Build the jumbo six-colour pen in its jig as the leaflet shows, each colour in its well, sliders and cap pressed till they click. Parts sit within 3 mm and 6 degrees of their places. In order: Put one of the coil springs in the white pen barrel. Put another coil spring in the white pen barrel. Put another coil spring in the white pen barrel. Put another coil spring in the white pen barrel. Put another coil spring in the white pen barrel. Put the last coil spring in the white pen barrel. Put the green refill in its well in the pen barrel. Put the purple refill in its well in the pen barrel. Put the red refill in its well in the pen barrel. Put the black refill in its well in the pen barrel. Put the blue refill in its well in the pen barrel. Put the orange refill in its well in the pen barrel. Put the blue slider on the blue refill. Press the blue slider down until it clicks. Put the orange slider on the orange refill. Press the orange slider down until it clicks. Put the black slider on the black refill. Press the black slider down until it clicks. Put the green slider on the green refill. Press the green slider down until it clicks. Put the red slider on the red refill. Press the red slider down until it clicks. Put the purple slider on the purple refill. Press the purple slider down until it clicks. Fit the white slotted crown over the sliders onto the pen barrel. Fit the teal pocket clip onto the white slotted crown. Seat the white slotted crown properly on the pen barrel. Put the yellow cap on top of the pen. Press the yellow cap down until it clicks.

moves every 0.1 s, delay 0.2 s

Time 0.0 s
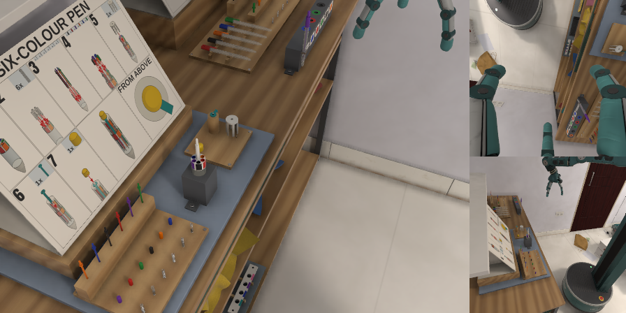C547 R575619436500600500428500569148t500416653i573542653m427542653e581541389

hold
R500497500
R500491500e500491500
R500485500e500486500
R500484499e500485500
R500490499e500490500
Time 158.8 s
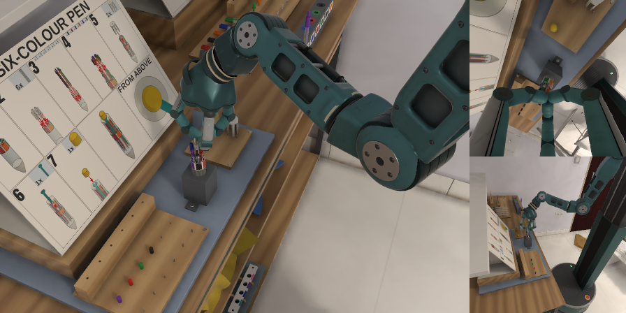C547 R486657400486598490591509460002t500491636i508505637m492504637e551605348

hold
Rt500502499i497498498m502499499
Rt500500499i499500500m501500500
Rt500499500i501501500m499501500
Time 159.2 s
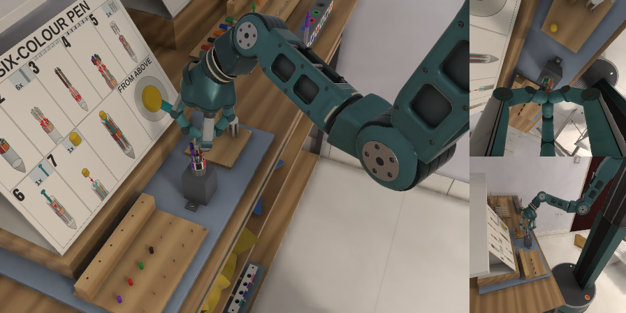C547 R486657400486598490591509460002t500491636i508505637m492504637e551605348

Rt500498500i502501500m498501500
Rt500497501i503502500m497502500
Rt500492500i507504500m493504500
Rt500487500i511506500m489507500
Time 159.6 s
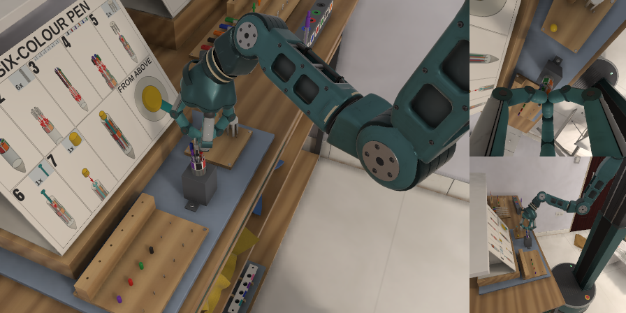C547 R486657400486598490591509460005t500489636i509505637m491505637e551605348

Rt500488500i511506500m489507500
hold
hold
hold
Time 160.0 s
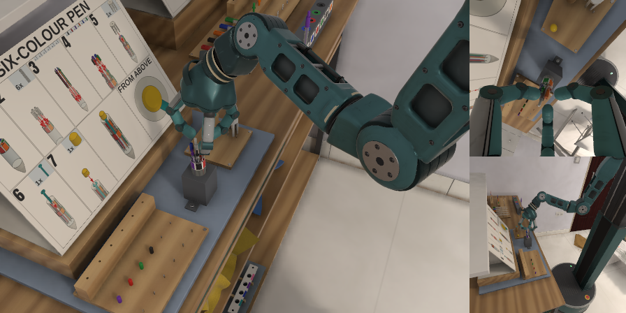C547 R486657400486598490591509460029t500477637i519511637m481511637e551605348

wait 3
R498499499
R496497497500500499500
R493496494503499496500
R490498492506497492500
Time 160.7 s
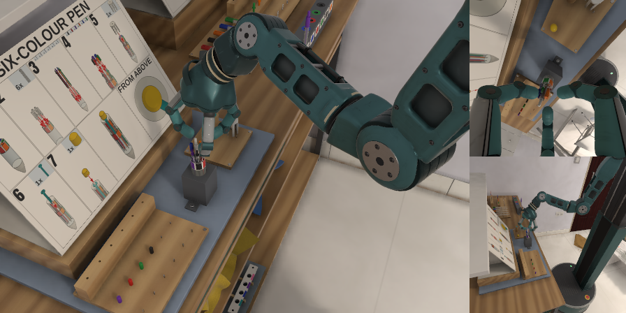C547 R485657400486598489591509460034t500475637i522513637m478513637e551605348

R489499492507495491500
R491500493506496492500
R494502495504498495500
R498505498502499498500
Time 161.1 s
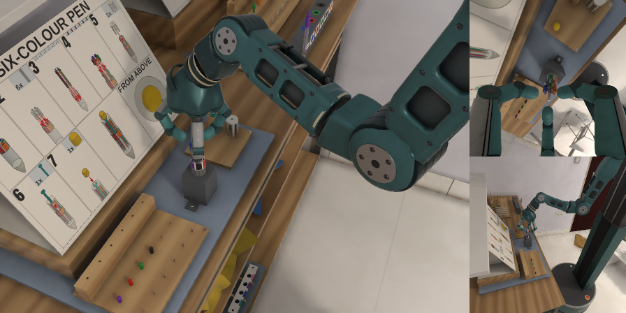C547 R482656397495600496593503464034t500475637i522513637m478513637e548605347

R501508500
R503511499
R503513498i501501501
R503514498i503502503
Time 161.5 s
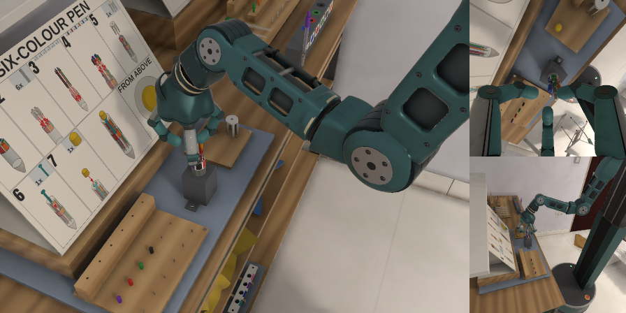C547 R481658396500600501594501466032t500475637i520512635m478513637e547605347

R502513498i505503506
Ri507504508
Ri509505511
Ri510506512
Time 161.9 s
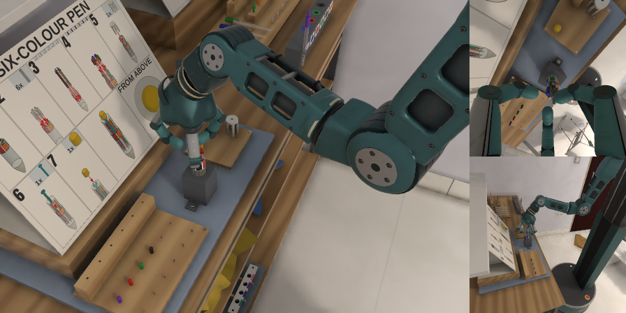C547 R481660397499600502594501466030t500475637i517510629m478513637e547605347

R502511497i511507513
Ri513507514
Ri514508514
Ri515508514
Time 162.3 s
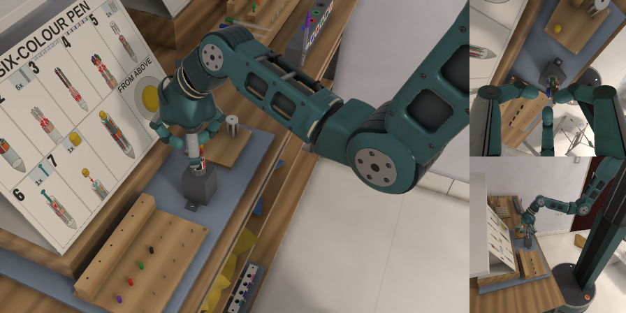C547 R481659397499600502594501466030t500475637i517510630m478513637e547605347

Ri515509514
Ri515509514
Ri515509513
R501512497
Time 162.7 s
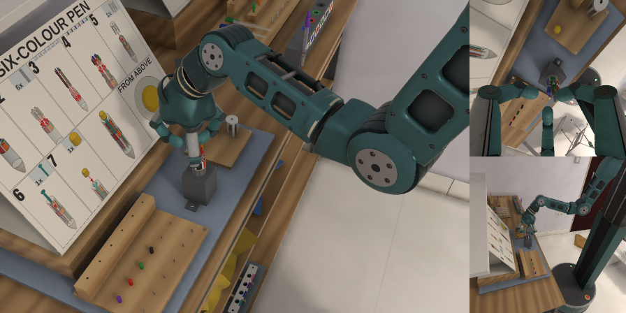C547 R481659397499600503594501466032t500475637i519511633m478513637e547605347

R501507498i515509513
R500501498i515509512
R499494499i514508510
R501491495498497500500t500506500i496497501m505497500
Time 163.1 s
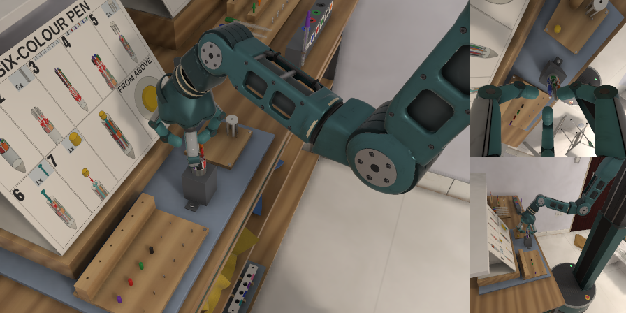C547 R481657396500600502594501466034t500475637i522513638m478513637e547605347

R504489490499493500500t500511500i495497495m509495500
R504493482499488501500i493496492m505497500
R500502476499484501500t500503500i497498495m505497500
R494512474500482500500t500501500i495497498m503498500
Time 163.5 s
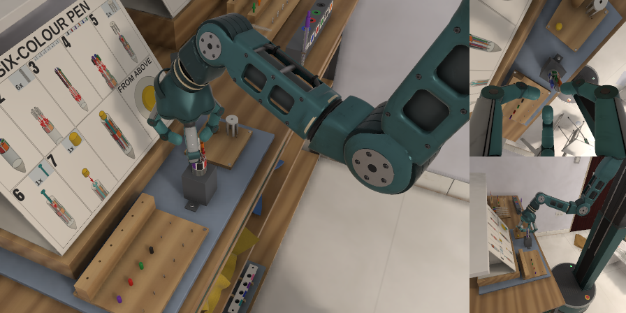C547 R481654394501600501596500471030t500480637i525514642m482511637e548605346

R489518476500482500500t500501500i491495499
R486522478499482500500t500499499i498499498m502499498
R485523479499481500500t500502498i496498497m505497497
R485523479500481500500t500501500i497498500m501500500
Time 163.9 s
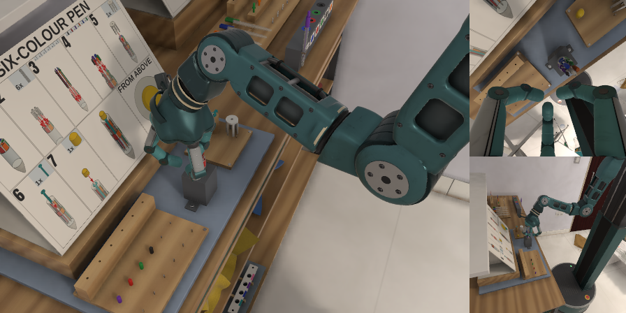C547 R479659382500600501600500499017t500485637i518510637m487508637e549606343

R485524479500482500500i497498501
R486524480500482501500t500500501i497498501
R485524481500482501500i499500500m500500499
R485525480499481500500i498499500m499500500
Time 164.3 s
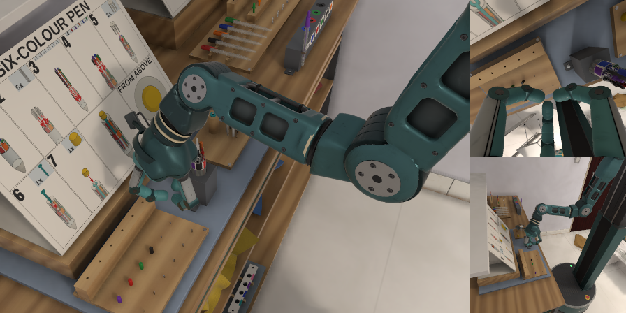C547 R472669373501600500596499527013t500486636i515509636m489507636e545605344

R484524481499481500500
R487521483500484501500
R491515488500489501500
R495509493500493500500
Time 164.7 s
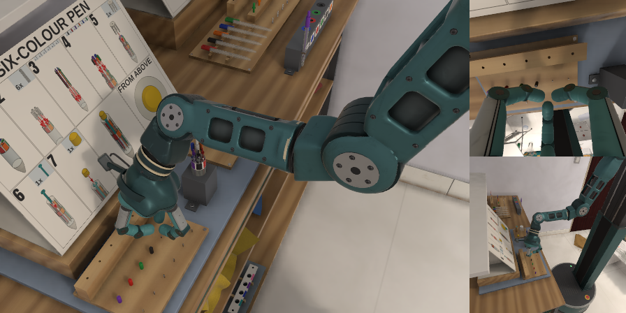C547 R466680365501600500585499553012t500486636i513508636m488507636e536602346

R498503497
hold
hold
hold
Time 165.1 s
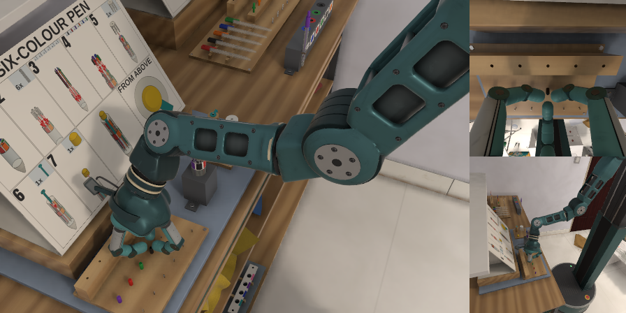C547 R464683362500600500580499560012t500486636i513507636m488507636e534601346

R500503500
R500506500
R500508500
R500507500
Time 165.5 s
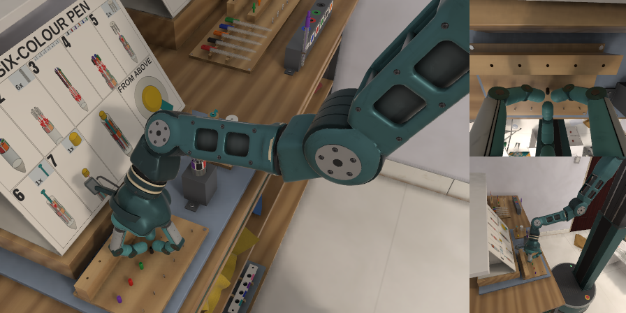C547 R464684362500600500580500560012t500486636i513507636m488507636e533601346

R500504500
hold
R500500500
Rt500503500i498499500m502499500
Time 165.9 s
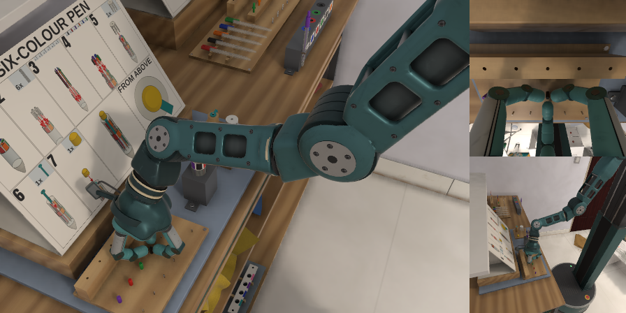C547 R464686362500600500580500560012t500486636i513507636m488507636e532601347

Rt500505500i496498500m504498500
hold
Rt500505500i496498500m504498500
Rt500505500i496498500m504498500
Rt500505500i496498500m504498500
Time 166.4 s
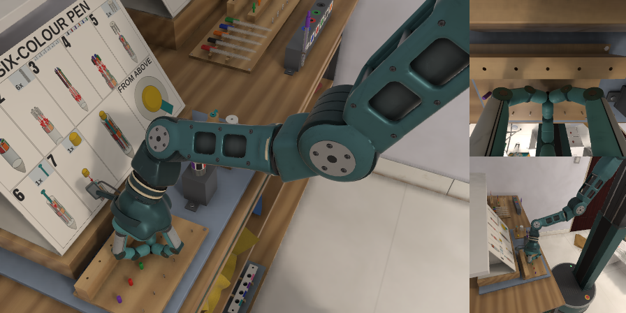C547 R464686362500600500580500560003t500491636i509505636m491505636e532600347

Rt500501499i499499499m501499499
Rt500503497i496498496m504498496
Rt500504495i494496494m507496494
hold
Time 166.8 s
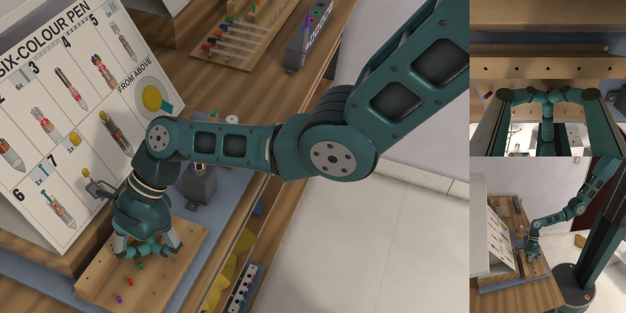C547 R464686362500600500580500560002t500492637i508505637m492505637e532601347

Rt500504497i495497496m505497496
hold
hold
hold
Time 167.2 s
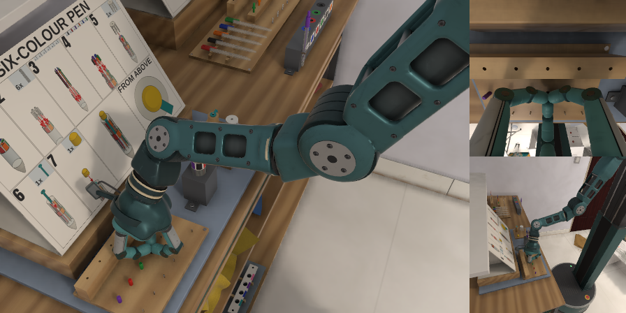C547 R464686362500600500580500560002t500492637i508505637m492505637e532601347

hold
R500495500
R501489501500502500500
R503484506501509501500
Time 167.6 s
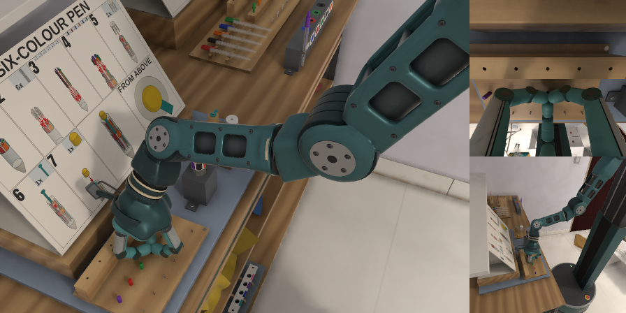C547 R464685362500600500580500560002t500492637i508505637m492505637e533601347

R506481510502515502500
R509480513502517502500
R509481514502517501500
R509481515502518501500
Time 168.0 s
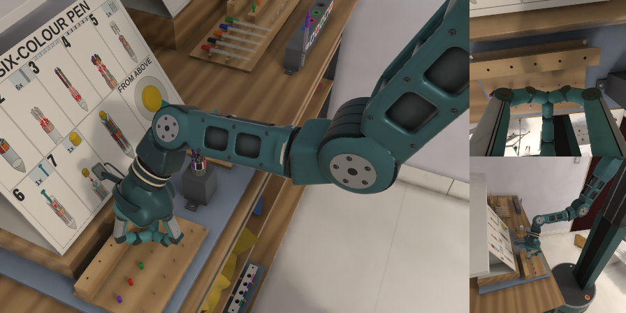C547 R466679365499600502588500547002t500492637i508505637m492505637e538603345

R509481516502518502500
R509481516502518502500
R510482516502518501500
R510482516502518501500
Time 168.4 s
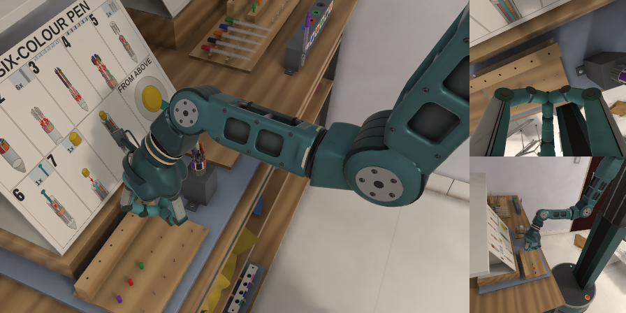C547 R470670372497600505598502522002t500492637i508505637m492505637e546605342

R509481516503517501500
R509481516503517501500
R510481516502518501500
R510481516502518501500
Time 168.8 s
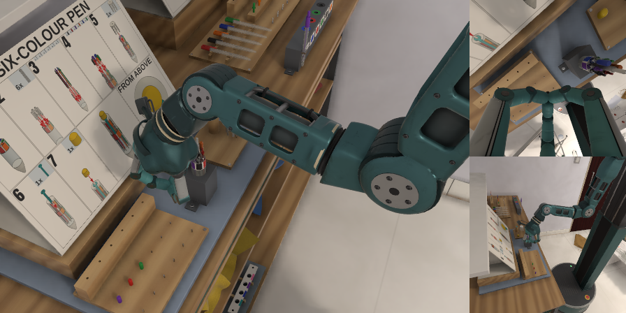C547 R474661380497599510600504492002t500492637i508505637m492505637e551607340

R509482515502517501500
R507486512502514501500
R505490509501510501500
R503494505501505500500
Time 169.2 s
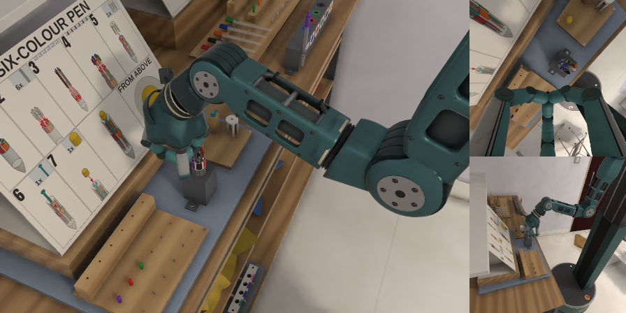C547 R478654386497599513595507468002t500492637i508505637m492505637e552607339

hold
hold
hold
hold
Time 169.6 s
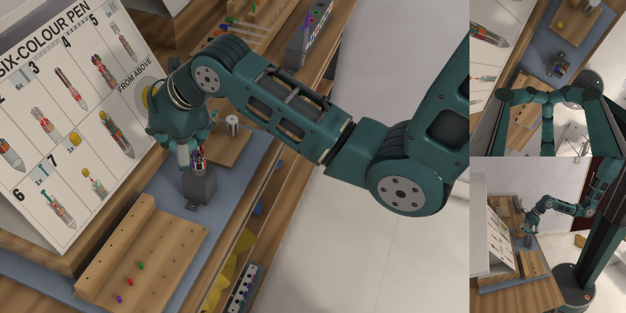C547 R479652388498599514593507464002t500492637i508505637m492505637e552607339

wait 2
R503502503500499500500
R506504507500497500500
R510506514500495500500
R512507518500494500500
R511506515501494500500
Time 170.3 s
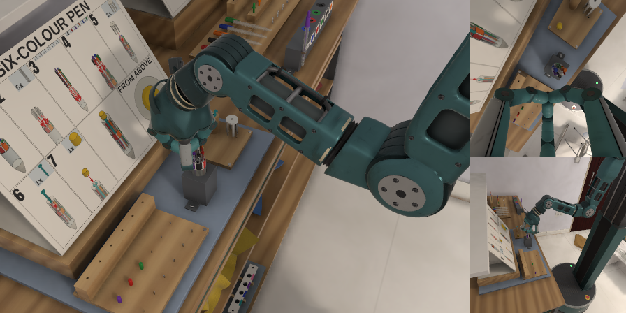C547 R480653390497599514594507467002t500492637i508505637m492505637e553607340

R507504510501496500500
R503504505500498500500
R501503502
R500504500
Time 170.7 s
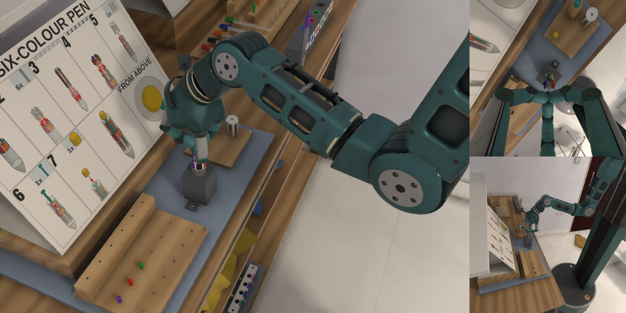C547 R484656395496599514596507473002t500492637i508505637m492505637e554607341

R500504499
hold
hold
hold
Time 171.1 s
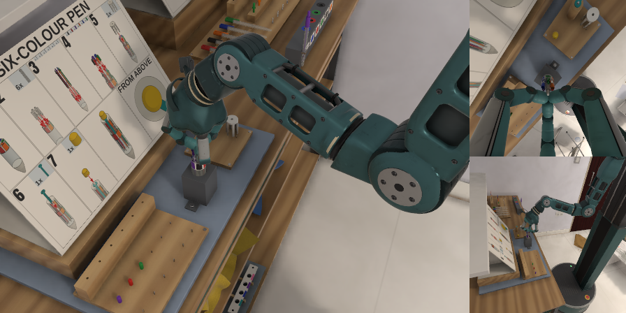C547 R484657396496599514596507474002t500492637i508505637m492505637e554607341

Rt500502499i497499498m503498498
Rt500500501i499500500m501500500
Rt500499500i501501500m499501500
Rt500498500i502501500m498501500
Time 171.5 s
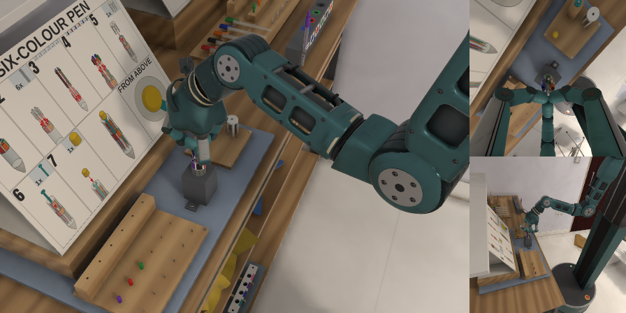C547 R484657396496599514596507474002t500492637i508505637m492505637e554607341

Rt500497500i503502500m497502500
Rt500492500i507504500m494504500
Rt500487500i511506500m490506500
Rt500486501i511506500m489506500
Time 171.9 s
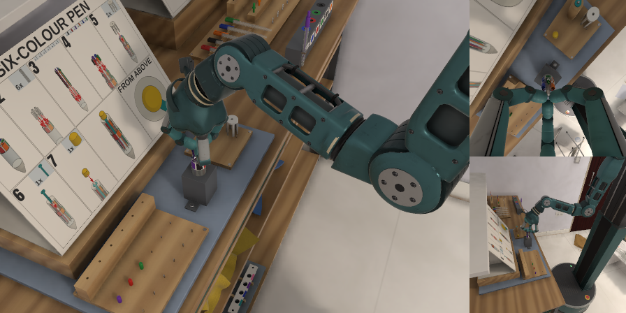C547 R484657396496599514596507474007t500489637i511506637m490506637e554607341

Rt500491500
Rt500496499
hold
hold
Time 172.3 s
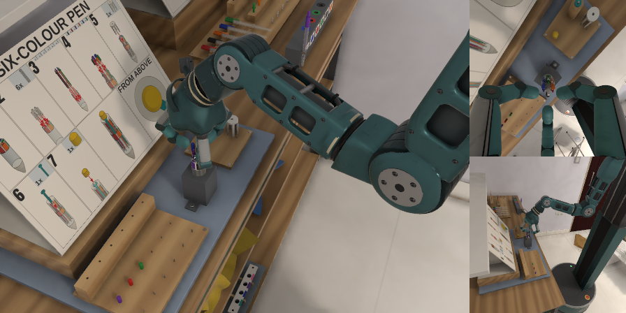C547 R484657396496599514596507474032t500475638i521512637m479512637e554607341

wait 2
R499499502
R499498504
R498497508497502499500
R498498512492504498500
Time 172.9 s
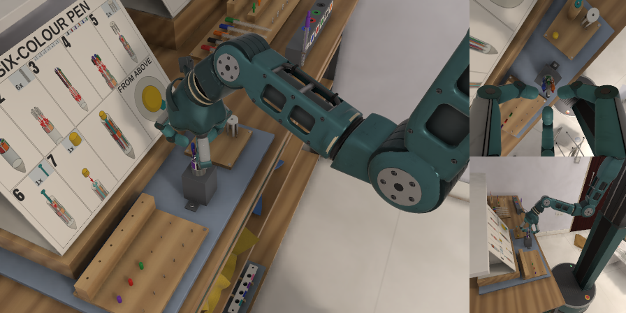C547 R484657396496599514596507474034t500475636i522513637m478513637e553607341

R498499514490505498500
R498500511492504498500
R499502507495502499500
R500504502
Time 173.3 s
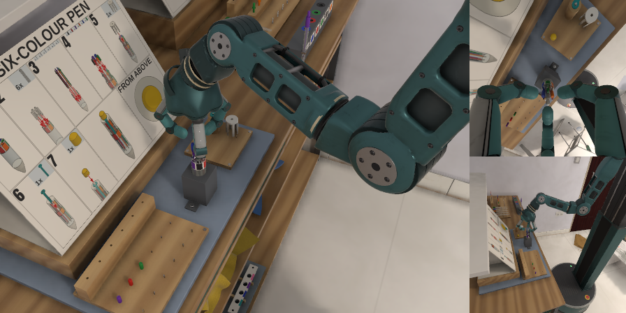C547 R483656401499600503595502468034t500475636i522513637m478513637e549605347

R501507498499501500500
R501511496
R502513497m499501501
R502514498m497502503
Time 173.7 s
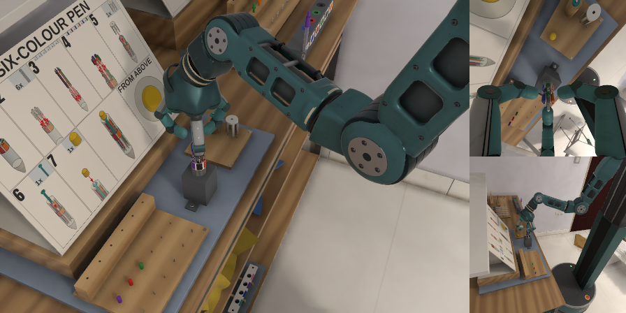C547 R483658401500600500594500466033t500475636i522513637m480511634e547604349

R502514499m495503505
Rm493504508
Rm492505511
Rm490506512
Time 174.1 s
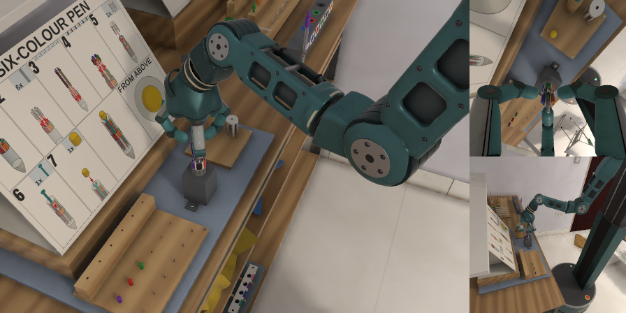C547 R483660401499600499594501466031t500475636i522513637m483510629e547604349

Rm489506514
Rm488507514
R502512499m487508515
R502513499m486508515
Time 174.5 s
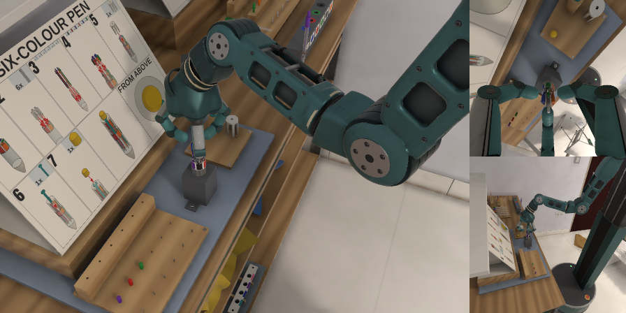C547 R483659401499600499594501466031t500475636i522513637m482510631e547604349

Rm485509515
hold
Rm485509513
R502516499
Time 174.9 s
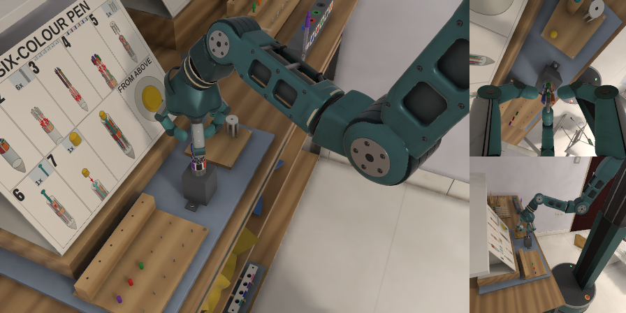C547 R483659401499600499594501466033t500475636i522513637m480511634e546604349

R502513500
R502508500
R501502501
R500496502
R495493499501497499500t500506500i495497500m499500501
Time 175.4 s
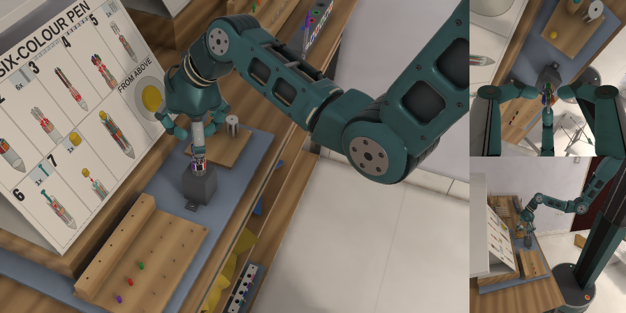C547 R483658401499600499594501466035t500475636i522513637m477513637e546604350

R487492493502493500500t500511500i490494500m495503501
R480496486501488500500t500501499i498499498m500500498
R476504479501484500500t500502498i496498497m504498496
R476511474500481500500t500499500i498499500m500500497
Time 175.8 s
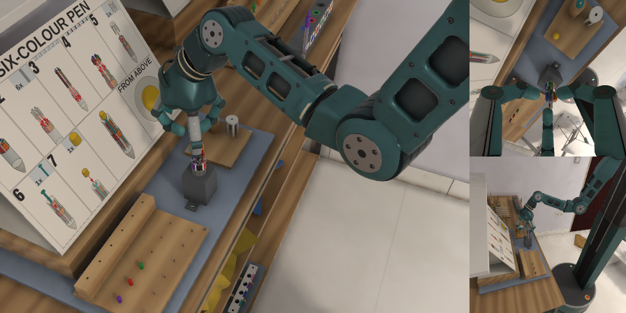C547 R479655400500600500596500473031t500482636i517510637m470517643e544604350

R480516470500481500500t500501501m504498495
R484519468500481501500t500501502i497498502m507496497
R487522466500481501500t500503500m508495497
R489523466500481501500t500503500i498499500m508495499
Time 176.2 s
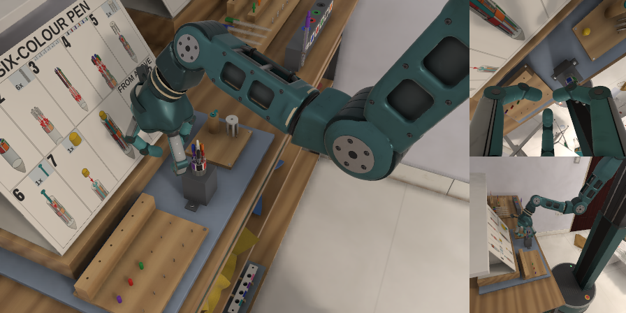C547 R470660388501600500600499500029t500481636i515508636m473516638e541603348

R490524465500481500500t500504500m510494500
R490525465499482500500t500500499i497498498m502499498
R490525466499482500500t500503498i495497497m504498497
R490524466500482501500t500501500i501500500m503498500
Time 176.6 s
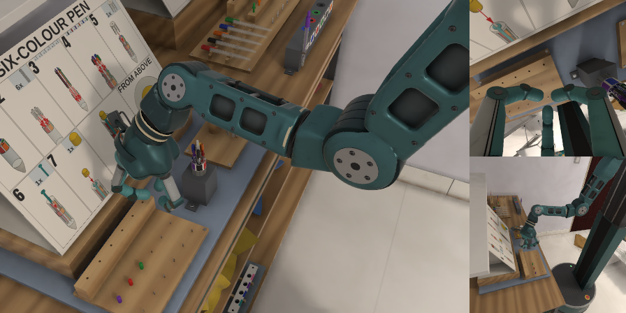C547 R466669375500600501597499525018t500484637i513507637m482511637e540603346

R491523466500482501500t500501500i499500500m503498500
R493519472499484500500t500502499i498499498m505497498
R495513481499489500500t500500501i502501501m502499501
R496508489500494500500i502501501
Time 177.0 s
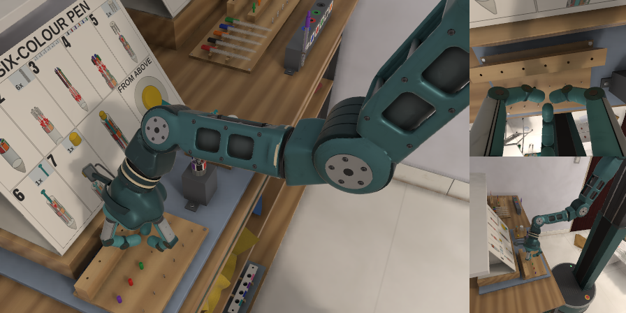C547 R462680358500600501585499553012t500486636i511506636m486508636e534602344

hold
hold
hold
hold
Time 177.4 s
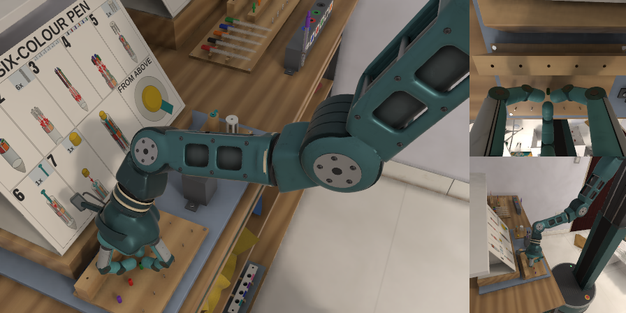C547 R461683354500600501580499560012t500486637i512507636m488507637e532601344

R501503500
R501506500
R500507500
R499507500
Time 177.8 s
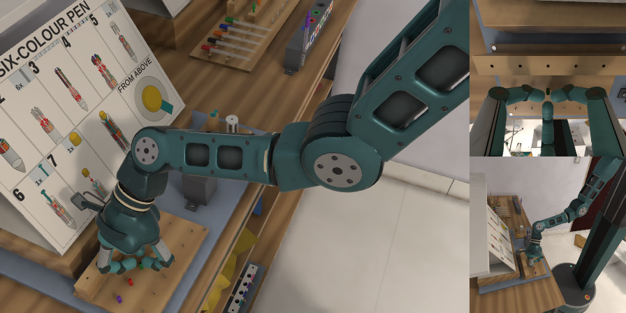C547 R461684354500600500580499560012t500486637i512507636m488507637e532601344

R500505500
hold
hold
Rt500503500i498499501m503498500
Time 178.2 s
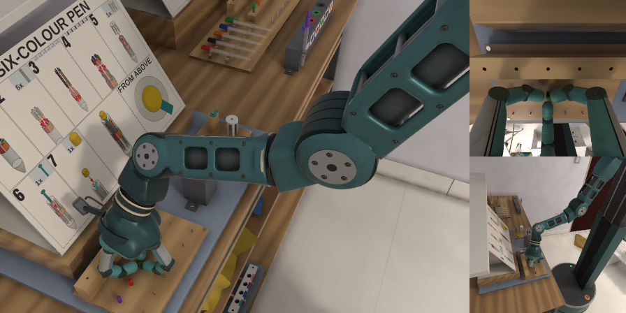C547 R461686354500600500580499560012t500486637i512507636m488507637e531600344

Rt500505500i496498501m505497500
Ri496498500
Rt500505500i495497500m505497500
Rt500505500i495497500m505497500
Rt500501499i499499499m502499499
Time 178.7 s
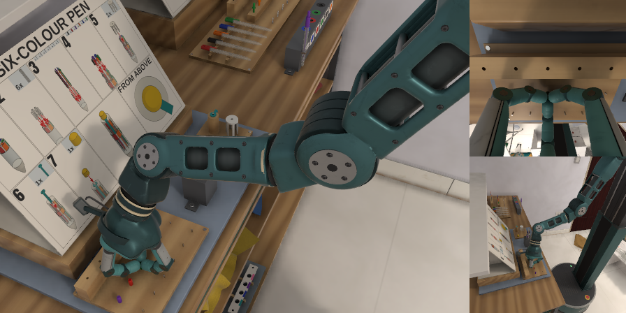C547 R461686354500600500580499560003t500491637i509505637m492505637e531600344

Rt500502497i496498496m504498496
Rt500503496i495497494m506497494
hold
Rt500504497i494497495
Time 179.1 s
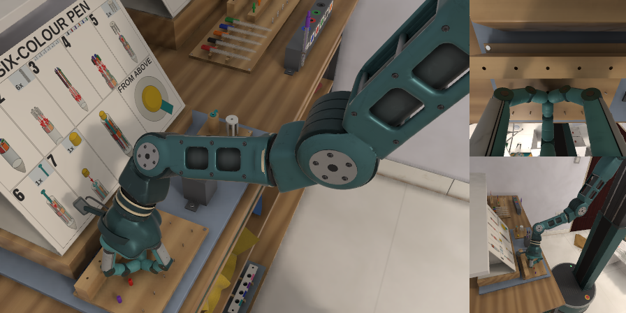C547 R461686354500600500580499560002t500491637i508505637m493504637e531600344

Ri493496495m507496495
Rt500505496i493496494m507496494
R500499500
R500494501
R503487503499500500500
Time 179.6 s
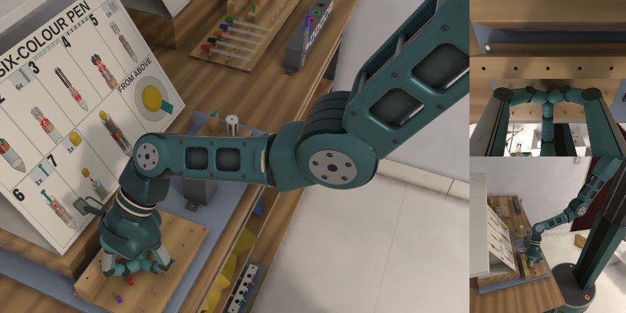C547 R461686354500600500580499560002t500491636i508505637m493504637e531600344

R511480510498500500500
R519475519497499500500
R526472527497499500500
R530470531497499499500
